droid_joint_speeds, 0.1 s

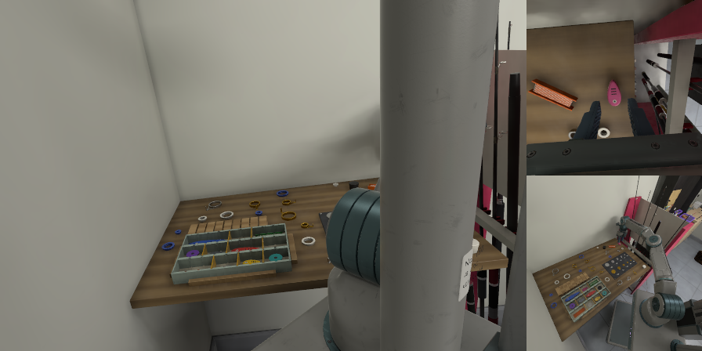R joints -98 -78 -115 43 -63 83 -7, 377 -629 49, 0 1 -100, -59 -81 0, 37. Torso joints 435. Base. Camera -170 331 485, 77 -53 -35, -60 -79 -12

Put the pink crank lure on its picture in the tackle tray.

[-0.03, -0.14, -0.03, -0.04, -0.05, -0.11, -0.05, 0.68, 0.000, 0.000, 0.000, 0.00]
